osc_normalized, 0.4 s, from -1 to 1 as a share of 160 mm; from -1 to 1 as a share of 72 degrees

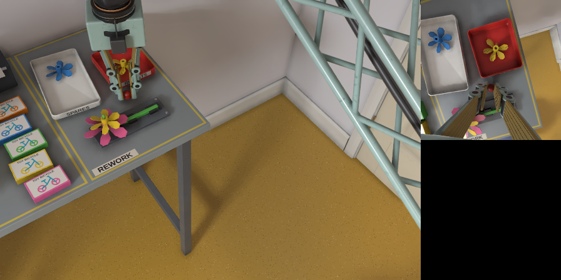R 923 40 34, 0 0 -100, -43 -90 0, 20. Camera 164 361 871, 48 -38 -79, -58 -81 3

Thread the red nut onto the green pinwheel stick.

[-0.095, 0.125, 0.404, -0.001, 0.000, 0.021, 0.86]
